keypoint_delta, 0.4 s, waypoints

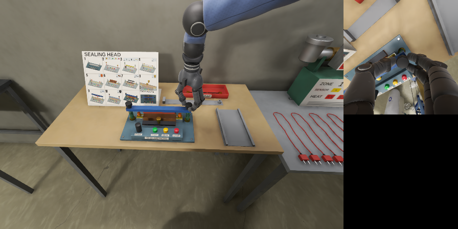R 76 452 545, 0 100 -1, 76 0 -65, 25, tips 0 -22 176, 15 25 178, -15 25 178. Base. Head -4 43. Camera 573, 0 69 72, 100 0 0

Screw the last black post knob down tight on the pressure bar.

R502500502532500498469500502t500520492i500481494m500482494 B500500500
